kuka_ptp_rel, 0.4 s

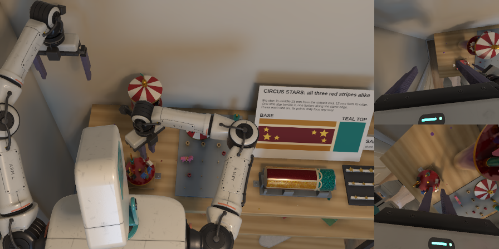R joints 95 19 -92 99 -85 89 -145, 424 -33 145, 1 0 -100, 70 -72 0, 26. L joints 133 14 -132 44 -42 103 -160, 559 215 398, 0 0 -100, 0 -100 0, 128. Torso joints 333. Base. Camera -253 -147 1483, 51 -1 -86, 2 -100 3

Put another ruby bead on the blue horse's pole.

R: PTP_REL {A1 1.23, A2 6.31, A3 -2.02, A4 5.57, A5 0.36, A6 -1.47, A7 28.49}
